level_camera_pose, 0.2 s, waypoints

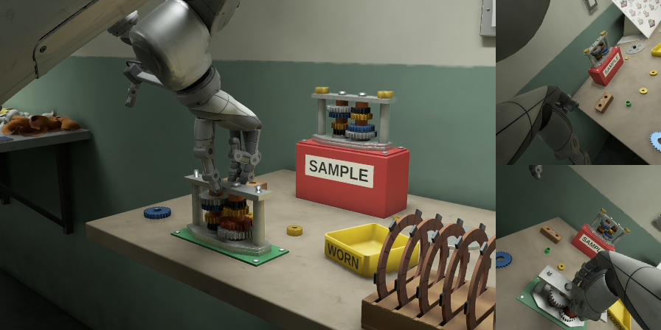R -35 207 783, 0 100 0, 70 0 72, 24, tips 15 30 134, 26 71 135, 7 71 135, -11 44 64. L -166 114 1059, 0 100 0, -92 0 -39, 104, tips 9 10 133, 25 -112 135, 6 -113 135, -11 -113 131. Camera 303, 0 23 97, 100 1 0
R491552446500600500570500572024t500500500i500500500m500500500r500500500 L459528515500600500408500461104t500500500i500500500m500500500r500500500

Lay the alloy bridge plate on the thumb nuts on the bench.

R491550446500600500570500572009t501516496i499494499m500493497r500501497
